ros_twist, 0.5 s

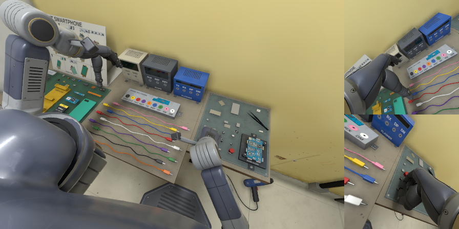R 366 -6 9, 6 -1 -100, 100 -8 6, 0, tips 17 35 106, 19 54 107, 7 44 70, -10 40 62, -21 39 57. L 390 393 235, 0 0 -100, -100 0 0, 96, tips 15 12 123, 21 -106 124, 4 -106 125, -13 -107 122, -28 -104 102. Base. Camera 98 29 571, 52 21 -83, 37 -93 0

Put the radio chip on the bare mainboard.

right_twist: {linear: {x: -0.013, y: -0.105, z: -0.010}, angular: {x: 0.01, y: 0.06, z: 0.00}}
right_gripper: {position: 0.000}
right_thumb: {thumb_x: 0.000, thumb_y: 0.004, thumb_z: -0.001}
right_index: {index_x: 0.000, index_y: 0.000, index_z: 0.000}
right_middle: {middle_x: 0.000, middle_y: 0.000, middle_z: 0.000}
right_ring: {ring_x: 0.000, ring_y: 0.002, ring_z: -0.002}
right_little: {little_x: 0.000, little_y: 0.002, little_z: -0.002}
left_twist: {linear: {x: 0.000, y: -0.001, z: 0.000}, angular: {x: 0.00, y: 0.00, z: 0.00}}
left_gripper: {position: 0.096}
left_thumb: {thumb_x: 0.000, thumb_y: 0.000, thumb_z: 0.000}
left_index: {index_x: 0.000, index_y: 0.000, index_z: 0.000}
left_middle: {middle_x: 0.000, middle_y: 0.000, middle_z: 0.000}
left_ring: {ring_x: 0.000, ring_y: 0.000, ring_z: 0.000}
left_little: {little_x: 0.000, little_y: 0.000, little_z: 0.000}
cmd_vel: {linear: {x: 0.000, y: 0.000}, angular: {z: 0.000}}
